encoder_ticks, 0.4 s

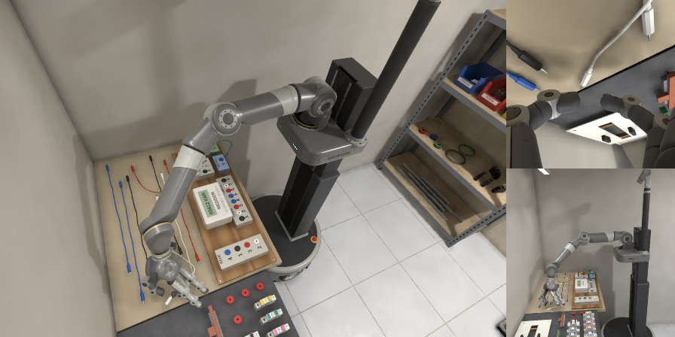R joints -1 84 40 55 -37 44 -133, 749 352 911, 9 42 -90, -83 53 16, 25, tips 0 -25 158, 30 123 159, 0 23 160, -30 124 157. Torso joints 962. Base. Camera 697 679 1952, -34 -55 -76, -91 40 11
2034,3001,2507,2677,1624,2543,531,25,0,-25,158,30,123,159,0,23,160,-30,124,157,962,0,0,2048

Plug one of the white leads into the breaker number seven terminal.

2031,3010,2509,2666,1619,2546,515,25,0,-26,158,30,125,157,0,23,160,-30,124,157,962,0,0,2048
